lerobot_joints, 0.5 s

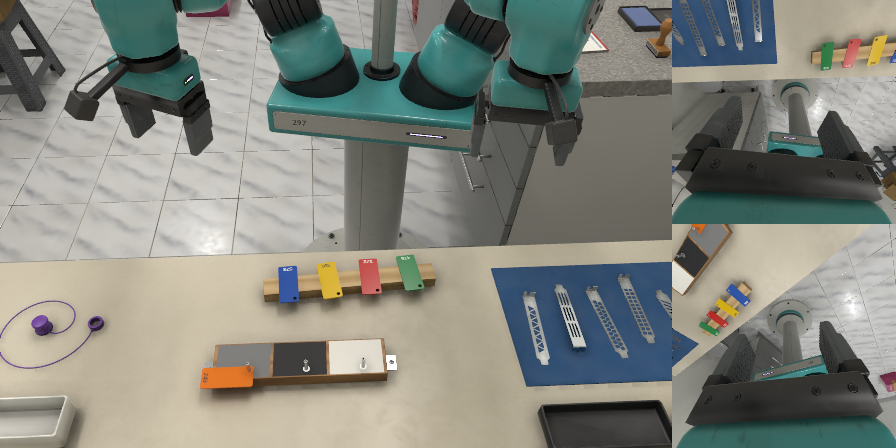R joints -15 28 93 -21 67 39, 624 -206 279, 0 0 -100, -24 -97 0, 80. L joints -14 21 106 -22 61 27, 562 233 266, 0 0 -100, 0 -100 0, 94. Camera 1155 108 703, -68 -13 -72, -18 98 -1
{"right_j1.pos": -15.4, "right_j2.pos": 28.2, "right_j3.pos": 92.5, "right_j4.pos": -21.0, "right_j5.pos": 66.5, "right_j6.pos": 39.1, "right_grip.pos": 85, "left_j1.pos": -14.1, "left_j2.pos": 20.8, "left_j3.pos": 105.7, "left_j4.pos": -22.5, "left_j5.pos": 60.5, "left_j6.pos": 26.5, "left_grip.pos": 100}

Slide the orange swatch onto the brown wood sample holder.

{"right_j1.pos": -14.3, "right_j2.pos": 40.3, "right_j3.pos": 80.5, "right_j4.pos": -21.1, "right_j5.pos": 66.0, "right_j6.pos": 59.1, "right_grip.pos": 72, "left_j1.pos": -14.1, "left_j2.pos": 20.8, "left_j3.pos": 105.7, "left_j4.pos": -22.5, "left_j5.pos": 60.5, "left_j6.pos": 26.5, "left_grip.pos": 100}
